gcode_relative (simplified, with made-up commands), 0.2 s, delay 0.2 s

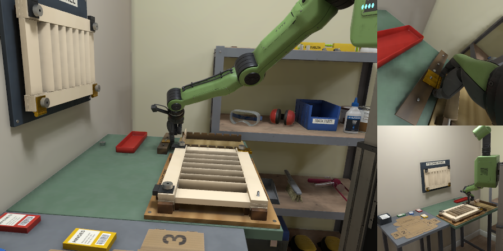R 364 -644 16, -1 -1 -100, -37 -93 1, 22, tips 15 20 124, 15 71 126, 6 44 68, -10 41 59. Base. Camera 745 459 364, -37 -90 -23, -93 37 4

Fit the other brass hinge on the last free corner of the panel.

G91 G1 X0.5 Y-1.1 Z25.0 A-0.8 B1.3 C-2.3 S6.9
M100 (thumb) 0.0 1.2 -0.8
M100 (middle) 0.0 1.0 -1.8
M100 (ring) 0.0 0.8 -1.7
